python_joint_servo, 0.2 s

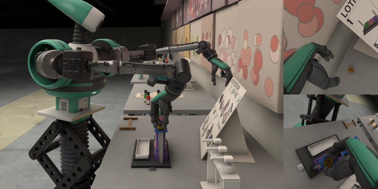R joints 99 37 -99 64 129 -102 -115, 496 -203 1003, 0 0 -100, -81 59 0, 25, tips 14 25 124, 24 66 126, 6 64 126, -10 40 66, -21 39 60. L joints 102 71 -90 76 96 -60 -8, 582 451 1064, 0 0 -100, -98 22 0, 52, tips 15 -13 124, 24 -80 125, 7 -81 125, -10 -40 66, -22 -39 60. Torso joints 284. Base. Camera 880 -1198 1297, -41 90 -17, 91 41 -1
right.servo_j([1.733, 0.648, -1.730, 1.125, 2.257, -1.787, -1.999])
right.gripper.move(0.025)
right.move_thumb(0.014, 0.025, 0.124)
right.move_index(0.024, 0.066, 0.126)
right.move_middle(0.006, 0.064, 0.126)
right.move_ring(-0.010, 0.040, 0.066)
right.move_little(-0.021, 0.039, 0.060)
left.servo_j([1.773, 1.241, -1.567, 1.331, 1.668, -1.053, -0.145])
left.gripper.move(0.052)
left.move_thumb(0.015, -0.013, 0.124)
left.move_index(0.024, -0.080, 0.125)
left.move_middle(0.007, -0.081, 0.125)
left.move_ring(-0.010, -0.040, 0.066)
left.move_little(-0.022, -0.039, 0.060)
torso.move(0.284)
base.move(0.000, 0.000, 0.000)

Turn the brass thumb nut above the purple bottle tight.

right.servo_j([1.725, 0.747, -1.706, 1.223, 2.282, -1.644, -1.777])
right.gripper.move(0.020)
right.move_thumb(0.015, 0.032, 0.123)
right.move_index(0.024, 0.066, 0.125)
right.move_middle(0.006, 0.063, 0.125)
right.move_ring(-0.010, 0.040, 0.065)
right.move_little(-0.021, 0.039, 0.059)
left.servo_j([1.774, 1.242, -1.566, 1.334, 1.666, -1.054, -0.142])
left.gripper.move(0.053)
